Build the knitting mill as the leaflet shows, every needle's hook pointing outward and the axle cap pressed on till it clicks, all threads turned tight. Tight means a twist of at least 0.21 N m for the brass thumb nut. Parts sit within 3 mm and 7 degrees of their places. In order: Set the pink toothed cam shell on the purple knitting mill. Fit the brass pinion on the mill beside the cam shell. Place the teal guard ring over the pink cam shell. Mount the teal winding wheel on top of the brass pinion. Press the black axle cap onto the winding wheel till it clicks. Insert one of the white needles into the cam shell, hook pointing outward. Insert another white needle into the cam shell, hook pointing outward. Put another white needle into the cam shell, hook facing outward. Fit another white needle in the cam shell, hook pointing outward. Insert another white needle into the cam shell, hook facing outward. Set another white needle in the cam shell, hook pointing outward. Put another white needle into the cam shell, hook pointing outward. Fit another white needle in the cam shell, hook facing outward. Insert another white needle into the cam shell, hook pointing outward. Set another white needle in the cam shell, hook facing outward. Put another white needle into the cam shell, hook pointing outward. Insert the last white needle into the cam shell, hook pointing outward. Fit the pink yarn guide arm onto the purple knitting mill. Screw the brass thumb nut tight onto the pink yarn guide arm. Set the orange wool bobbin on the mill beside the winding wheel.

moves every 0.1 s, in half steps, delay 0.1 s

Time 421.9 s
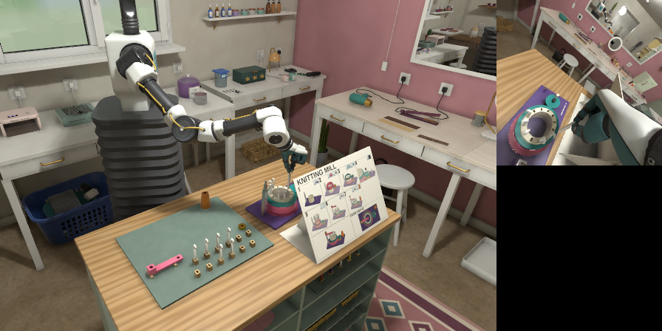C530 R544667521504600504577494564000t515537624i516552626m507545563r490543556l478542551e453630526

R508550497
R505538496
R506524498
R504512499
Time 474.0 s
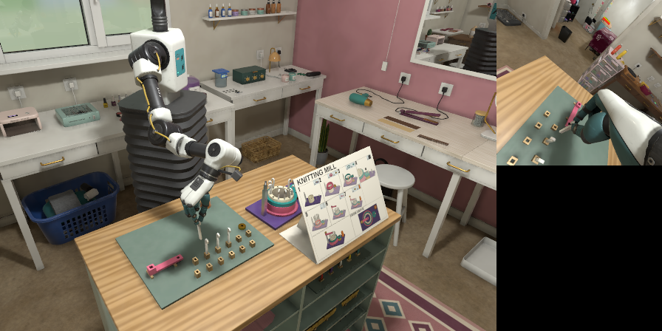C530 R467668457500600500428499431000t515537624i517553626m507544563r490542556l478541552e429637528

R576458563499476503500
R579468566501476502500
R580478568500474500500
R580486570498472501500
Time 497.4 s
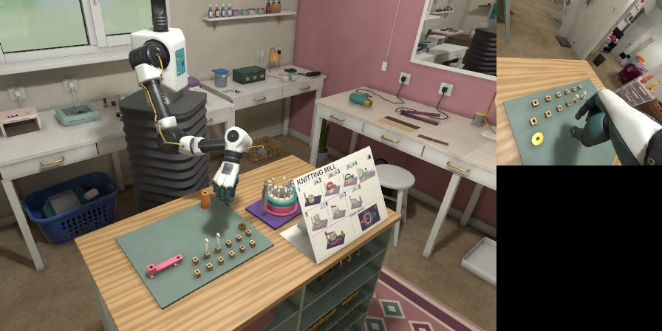C530 R485682486499600499457499410005t516533624i516562626m506544574r490540566l478539559e430652547

R474520410500552500500
R479524417502546499500
R485532435502536499500
R493540460500522500500
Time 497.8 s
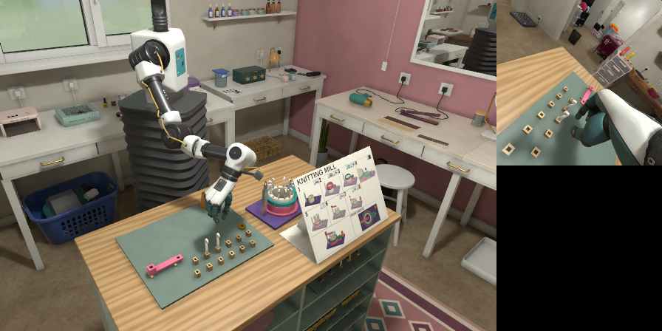C530 R480686470500600500429500429005t516533624i516562626m506544574r490540566l478539559e437643539

R500542481
R501536491498502501500
R503526495
hold
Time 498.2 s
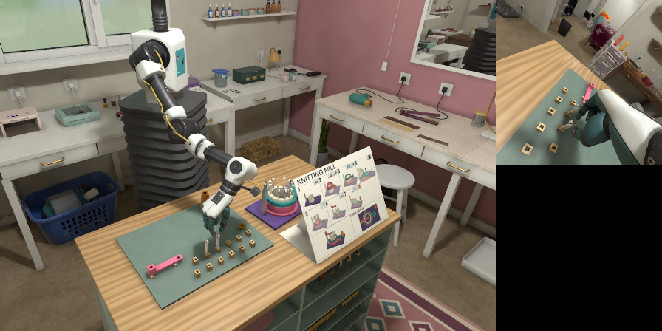C530 R478693465500600500423500437005t516533624i516562626m506544574r490540566l478539559e443638538

hold
hold
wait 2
R504504494
R506506494
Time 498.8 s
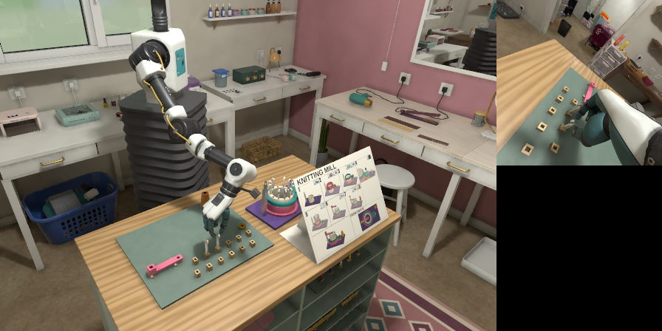C530 R478695465500600500423500437005t516533624i516562626m506544574r490540566l478539559e443638538

hold
R504504494
hold
hold
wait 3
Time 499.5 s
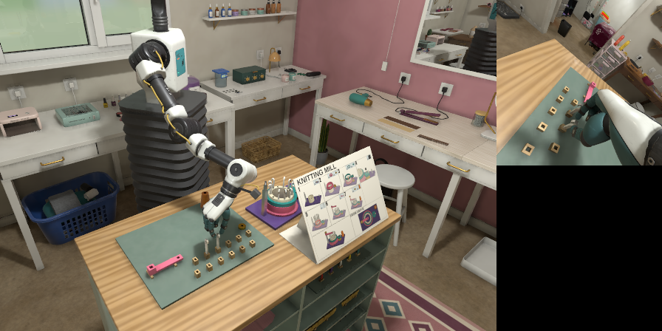C530 R478695465500600500423500437005t516533624i516562626m506544574r490540566l478539559e444638538

Rt499504500i500494500
hold
Rt500504500i501493499m500499501
Rt500504500i501493499
Rt500504500
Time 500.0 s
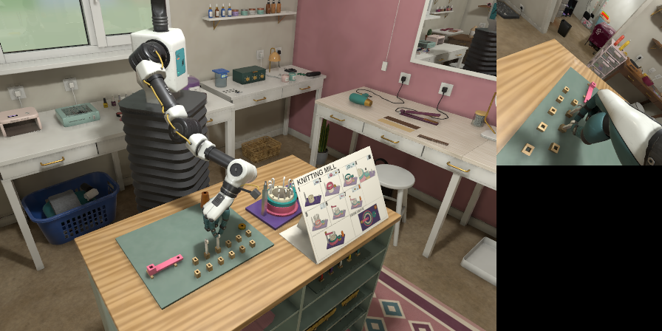C530 R478695465500600500423500437000t515537624i516555626m506543574r490540566l478539559e444638538

Rt500501499i500498499
Rt501506498i501495498m500500498r500500499l501501499
Rt501508497i501493497m500500497r500500497l501501497
Rm500500497
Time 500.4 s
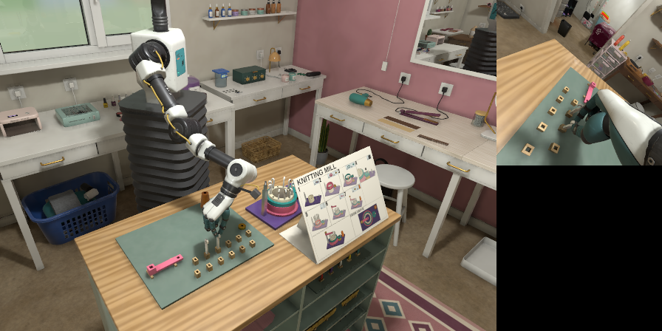C530 R478695465500600500423500437000t515537624i516554625m506543573r490540565l479539559e444638538

Rt501508497i501492497m500500497r500500497l501500498
Rt501508498m500500497r500500497l500500498
Rm500500497l500500498
Rm500500497r500500497l500500498
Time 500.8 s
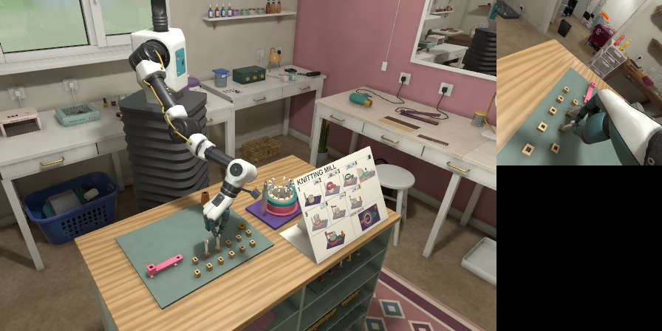C530 R478695465500600500423500437000t515538624i516554625m506543569r490540561l479540555e444638538

R503490495m500500497l500501498
R503466495m500500497r500501497l500501498
R515444501500490500500
R539434515501472502500m500500497l500501498
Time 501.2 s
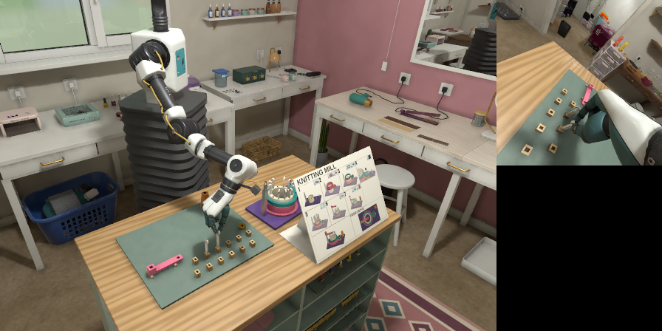C530 R479689465500600499423500436000t515538624i516554625m506544566r490541558l478541553e442638538

R558440527499458503500m500501498r499501499
R568456534498448501500
R568472539498444501500
R566480539499442503500m500501499r500502499
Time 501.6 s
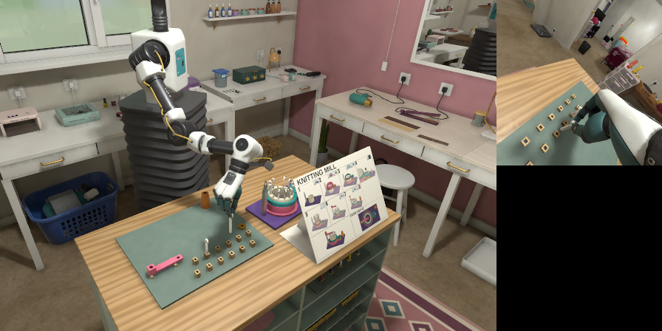C530 R491677472500600498448498414000t515538624i516554625m506544564r490542557l478542551e441642541

R564482540498442501500
R561486545498442501500
R558488548500442500500
R556490549499442498500
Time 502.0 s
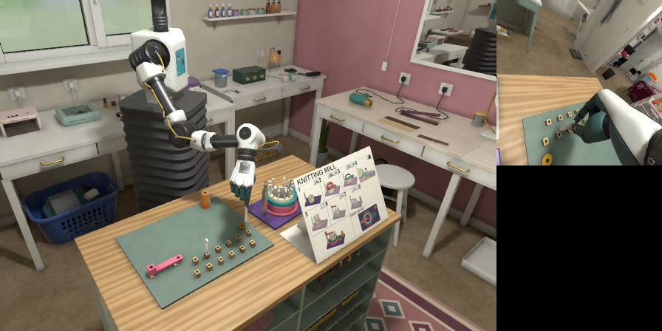C530 R505673484499600497495496400000t515538624i516554625m506545563r490543556l478542551e441647549

R552492550497442499500
R549494551497442499500
R547496554499442498500
R544496555499444498500
